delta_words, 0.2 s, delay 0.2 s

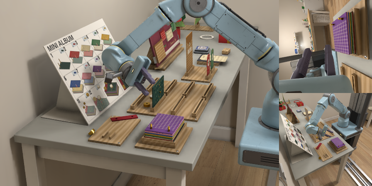R 9 550 1371, 51 35 -78, -45 89 11, 34. Camera 683, -1 38 93, 100 2 0

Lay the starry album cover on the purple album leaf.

R right 8 up 32 away 69 tipaway 6 cw 1 tipleft 17
